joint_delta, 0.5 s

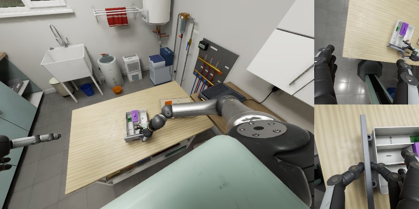R joints 42 49 -77 111 -39 -27 138, 448 -83 72, 26 47 -84, 95 -29 13, 4, tips 0 -11 143, 23 78 145, 0 11 145, -23 78 145. L joints -51 107 81 144 -84 11 -106, 414 274 426, 37 -12 -92, -1 -99 12, 126, tips 0 76 145, 23 -74 147, 0 -74 147, -23 -74 147. Torso joints 921. Base. Head -28 50. Camera 117 -36 783, 57 -31 -77, -47 -88 0

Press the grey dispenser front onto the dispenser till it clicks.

R501488477469520507485496t500525486i500500500m500460472r500500500 L498504498492501499496500 T499 B500500500
